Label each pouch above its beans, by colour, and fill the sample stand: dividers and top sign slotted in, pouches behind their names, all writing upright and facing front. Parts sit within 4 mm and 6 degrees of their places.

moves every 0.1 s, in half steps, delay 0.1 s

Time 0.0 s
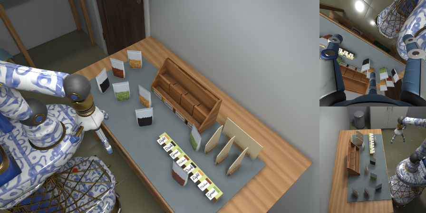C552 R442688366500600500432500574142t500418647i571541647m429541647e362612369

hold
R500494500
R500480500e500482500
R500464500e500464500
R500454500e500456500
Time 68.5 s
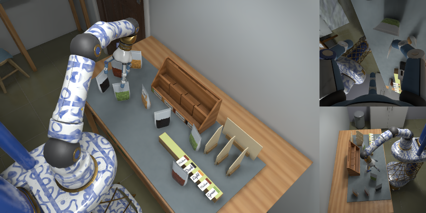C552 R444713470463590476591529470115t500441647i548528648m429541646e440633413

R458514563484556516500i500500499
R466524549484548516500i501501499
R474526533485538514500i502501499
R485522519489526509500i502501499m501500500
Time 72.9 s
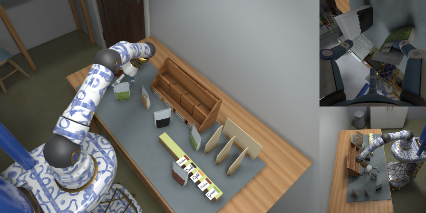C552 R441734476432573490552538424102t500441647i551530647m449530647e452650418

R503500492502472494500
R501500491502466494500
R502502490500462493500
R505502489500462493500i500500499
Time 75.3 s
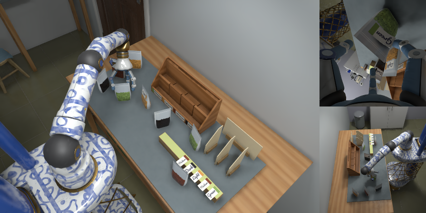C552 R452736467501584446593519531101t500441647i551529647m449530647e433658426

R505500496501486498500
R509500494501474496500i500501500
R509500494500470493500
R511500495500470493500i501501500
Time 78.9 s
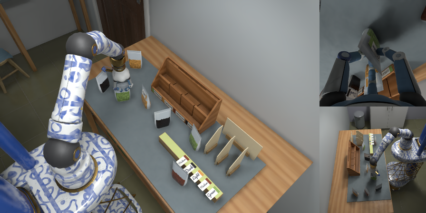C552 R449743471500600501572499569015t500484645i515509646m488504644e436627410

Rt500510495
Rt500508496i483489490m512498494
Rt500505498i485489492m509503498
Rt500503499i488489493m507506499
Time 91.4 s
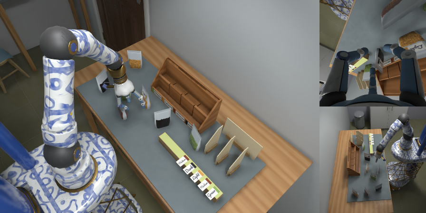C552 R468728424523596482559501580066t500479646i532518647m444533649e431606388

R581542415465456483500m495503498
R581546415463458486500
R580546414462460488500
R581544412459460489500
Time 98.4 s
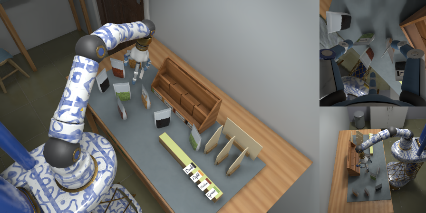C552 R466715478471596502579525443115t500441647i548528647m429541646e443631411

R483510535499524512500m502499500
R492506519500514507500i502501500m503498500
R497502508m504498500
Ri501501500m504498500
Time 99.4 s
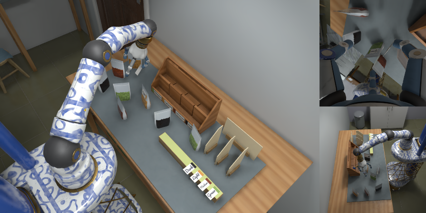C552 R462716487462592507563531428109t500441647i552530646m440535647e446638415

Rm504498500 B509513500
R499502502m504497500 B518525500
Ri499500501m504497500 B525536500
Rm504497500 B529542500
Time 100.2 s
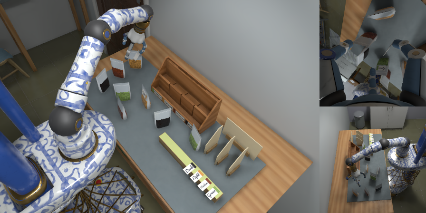C552 R458717521463592507563531428102t500441647i551530647m448530647e441638448

B507510500
Ri500500499
hold
hold
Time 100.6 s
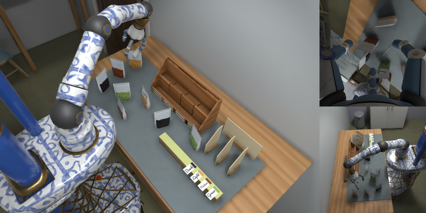C552 R457717523463592507563531428101t500441647i551529647m449530647e441638451

hold
hold
hold
R483500507498510506500i501500500
R462502515496522512500
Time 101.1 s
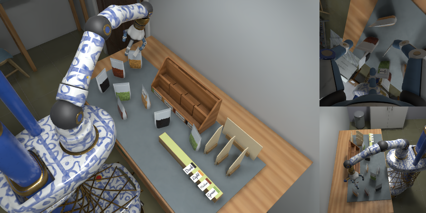C552 R457717523463592507563531428102t500441647i551530646m449530647e441638451

R441504522495534518500
R424504528492544526500
R423504529491544528500
R430504527489542526500
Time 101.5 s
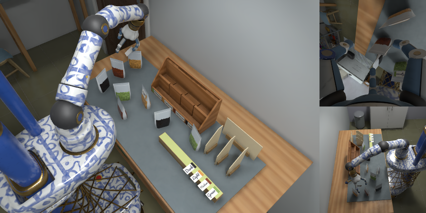C552 R443717529451586514534534412102t500441647i551529646m449530647e437637452

R446504521491530520500
R464502514494520515500
R484500506
hold
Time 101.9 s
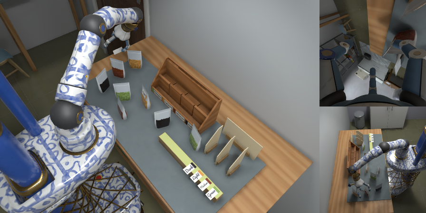C552 R432718533443580520511531406102t500441647i551529646m449530647e436637452

R500500500500500500500i500500501
hold
hold
Ri499500500
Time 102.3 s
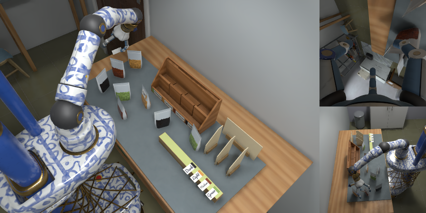C552 R432718533443580520511531406102t500441647i552530647m449530647e436638453

hold
hold
hold
hold
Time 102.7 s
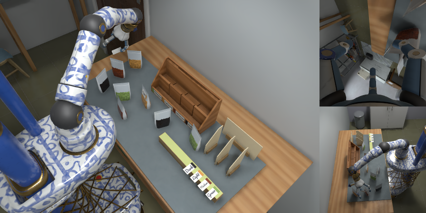C552 R432718533443580520511531406101t500441647i551529647m449530647e436638453

R501506496505492503500
R503512492511486505500
R504518491516480509500i500500499
R502526490516478509500
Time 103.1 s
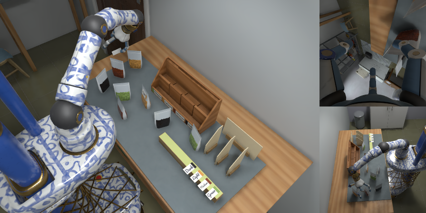C552 R432719533440578520515535408101t500441647i551529647m449530647e438638452

R502542494511484505500i501500499
R501552496
R499548494502498501500
R500534493
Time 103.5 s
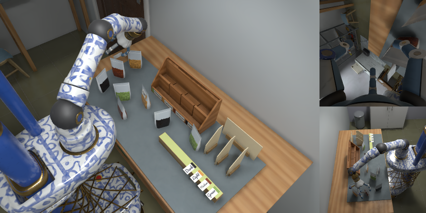C552 R432729531435573519524544413102t500441647i551529646m449530647e442645454

R499520487
R500508483i500500501
R503502482
R507502483
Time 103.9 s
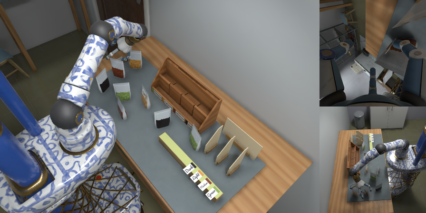C552 R432733528435573519524544413102t500441647i552530646m449530647e443644454

R507502483
R505502482
R503502482
R499502484i499500500
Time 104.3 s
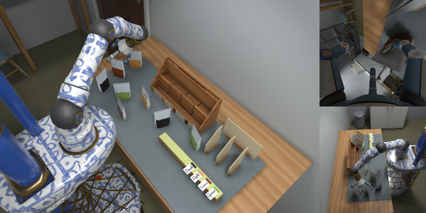C552 R434733525435573519524544413102t500441647i552530647m449530647e444642452

R498502486
R496502488
R496502488
R498500489
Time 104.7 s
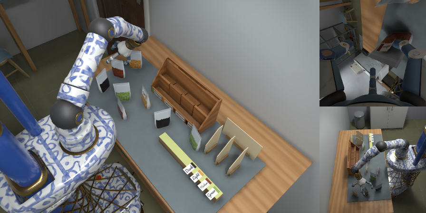C552 R433734521435573519524544413102t500441647i551530647m449530647e443640451

R500500493
hold
R500500497498492499500
R501500496500484497500
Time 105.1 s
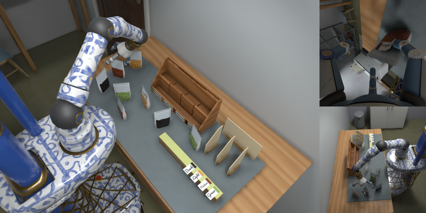C552 R433734520435573519524544413102t500441647i551530647m449530647e443640451

R500502493498476496500
R501502488497468493500i500500499
R501502488497464493500
R502500490497464493500
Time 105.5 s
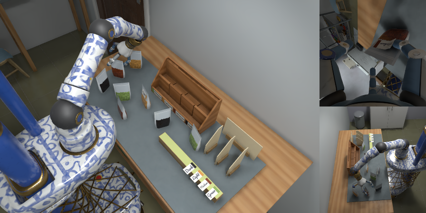C552 R433735518435576504543541420101t500441647i551529647m449530647e443645454

R502502490497464493500
R502502490497464493500
R504502488497464493500
R505502489497464493500i500500501
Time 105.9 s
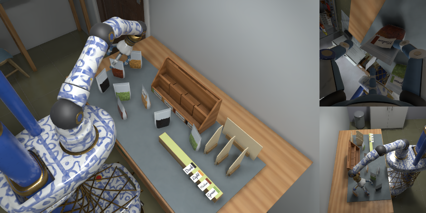C552 R434735515441579486566537434102t500441647i551530646m449530647e441651457

R504500491497464493500
R504500491496464495500
R505502489496464495500
R507502490497464493500
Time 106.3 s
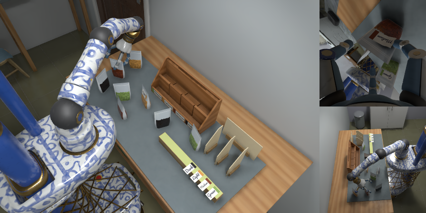C552 R436735512451581469583533454102t500441647i551530647m449530647e439659460

R509500491497464493500
R510500490497464493500
R511500491497470493500
R509500491496478495500i500499500
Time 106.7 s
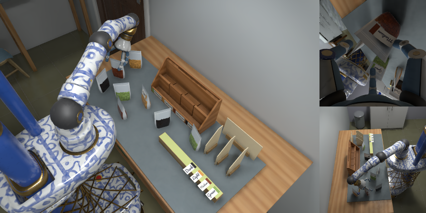C552 R438736510465583457593528477102t500441647i551530647m449530647e436664462

R505500496498488499500
R501502498500496500500
hold
hold
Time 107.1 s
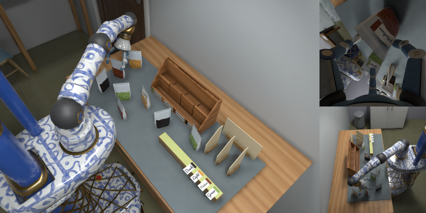C552 R439736509469583453595526484101t500441647i551529647m449530647e435665463

hold
Ri500500499
R501498498500498500500
R502498497500486497500
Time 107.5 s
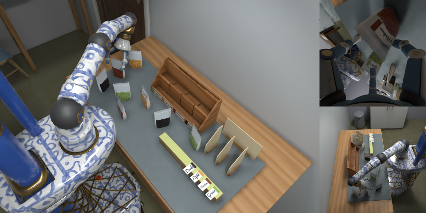C552 R439736509470583453595526485101t500441647i551529647m449530647e435665463

R505500493496472495500i501501500
R506502492497466493500
R507500493497466493500
R507498493497466493500
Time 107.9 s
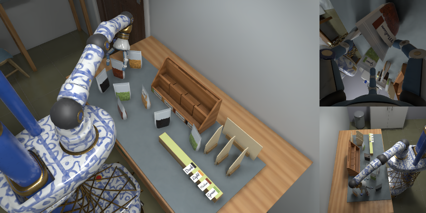C552 R440736508480583448597523501102t500441647i551529646m449530647e432667463

R506500495496466495500
R508500496496466495500
R509498497497466493500
R508498499497466493500
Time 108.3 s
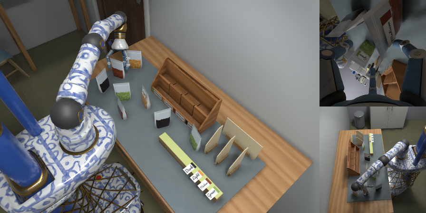C552 R443736506500582443594519528102t500441647i552530646m449530647e426666464

R508498499497468493500
R506500499498480496500
R503498500
hold
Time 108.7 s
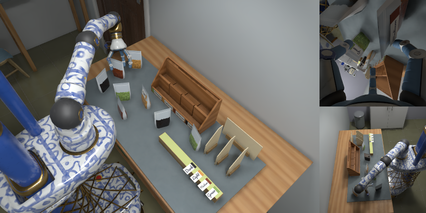C552 R445736506513581443588517544102t500441647i552530646m449530647e422664464

hold
R505500511506504499500t500503500i497498500m502499500
R510502521514506500500t500508500i492495500m507496500
R500510522528514502500t500512500i489494500m510494500
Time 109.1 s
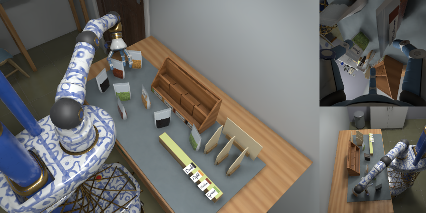C552 R445736508513583445589515543100t500442647i550529646m450529647e423664464

R484514516541520504500i489494500m510494500e482402477
R474516513551526504500t500506500i489494500m510494500
R474518513554528503500t500504500i490494500m510494500
R476518513549524503500t500508500i490494500m510494500
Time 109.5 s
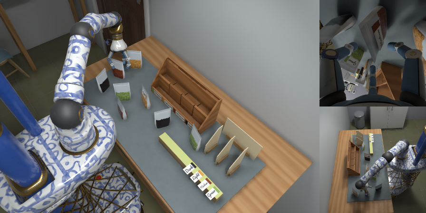C552 R441740512504596472595505531074t500453647i538522646m461522647e419643458

R479516510542520503500t500512500i490494500m511494500
R484510506529514503500t500512500i490494500m511494500
R492506504518508503500t500512500i490494500m511494500
Rt500513500i490494500m511494500
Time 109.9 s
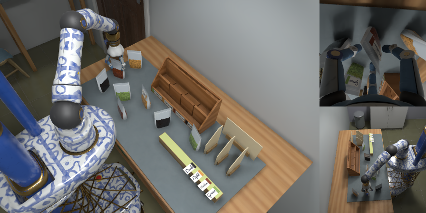C552 R437743515500600497598501520051t500464647i528516646m472516647e418634453

Rt500512500i490494500m510494500
Rt500511500i496498500m505497500
Rt500506500i496498500m504498500
Rt500503499i496498499m505497498
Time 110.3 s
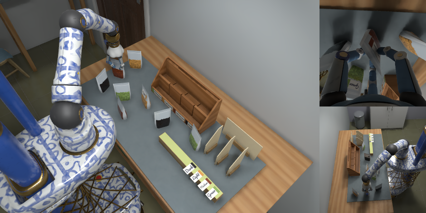C552 R437744515499600500598501519024t500480647i518510647m483510647e418633453

Rt500507496i489494495m512493494
Rt500511494i484491491m517490491
Rt500509496i486492493m514493493
Rt500507497i485492492
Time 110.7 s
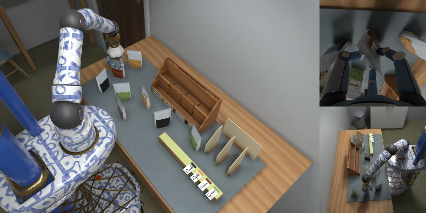C552 R437744515500600500598500519013t500485644i516509646m489503644e418633453

Ri486491493m509500496
Rt500504498i487492493m508502497
Rt500503499i489492494m507503498
Rt500502500i490493495m506504499
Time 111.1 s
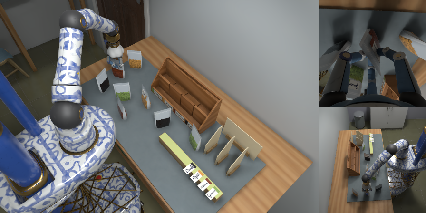C552 R437744515500600500598500519012t500487644i515509646m490501643e418633453

hold
Rt500495500i507504500m494504499
Rt500492499i506504498
Rt500491498i506504498m491504501
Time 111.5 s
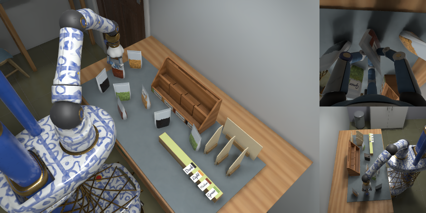C552 R437744515500600500598501519013t500486645i516510646m490502643e418633453

Rt500495500i507504499m486508506
Rt500499502i511506501m487510505
Rt500502503i511506502m487511505
Rt500502502i508504502m486511503
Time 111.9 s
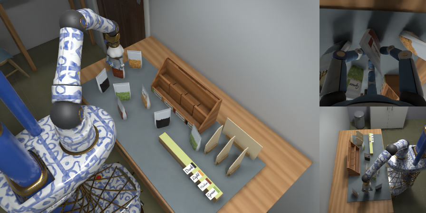C552 R437744515500600500598501519038t500478645i527516645m475512648e418633453

Rt500501501m486510502
Rm485510501
Rm485510500
Rm485509499
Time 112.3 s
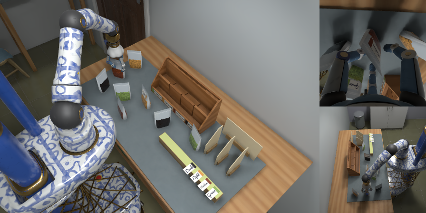C552 R437744515500600500598501519053t500479646i532519647m461522650e418633453

Rm487508498
Rm488507497
R500496500m491506497
R498478499m494504498
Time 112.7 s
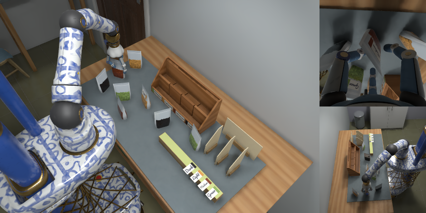C552 R437744515500600500598501519065t500479646i533519647m445532649e418633453

R498456496
R498440496
R501434496501498498500
R510442482497486493500
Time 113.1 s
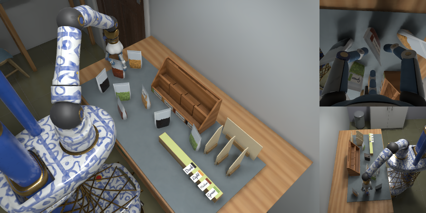C552 R437735515500600500598500519070t500479646i533519647m439535647e417628449

R522456462491474489500
R539468434486466485500
R553476410484462484500
R561484396482462487500
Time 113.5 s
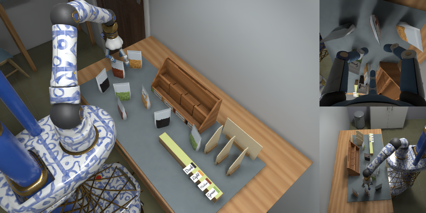C552 R443725504509599495592494539070t500479646i533519647m439535647e416617440

R561492391479464488500
R561500389479466488500
R559504388478468490500
R556508385475466490500
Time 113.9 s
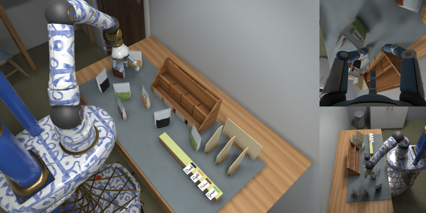C552 R457723480521597486577493563070t500479646i533519647m439536647e419610431

R554510384475466490500
R551512385476468493500
R550514383473468493500
R548516382473468493500
